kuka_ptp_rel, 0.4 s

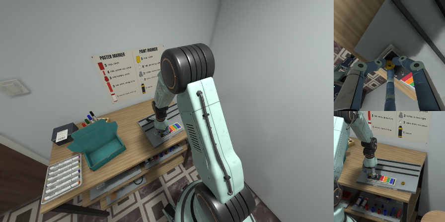R joints 12 27 117 3 30 68, 405 -93 59, -1 0 -100, 13 -99 0, 18, tips 0 -17 146, 17 6 146, -12 11 145. Torso joints 279. Base. Camera 36 159 713, 55 -45 -70, -63 -78 0

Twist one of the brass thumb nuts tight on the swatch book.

PTP_REL {A1 0.01, A2 -0.10, A3 0.04, A4 0.10, A5 0.05, A6 2.00}
GRIP(2.9)
SET_index({index_x -1.8, index_y 1.5, index_z 0.0})
SET_middle({middle_x -0.9, middle_y -0.8, middle_z 0.0})
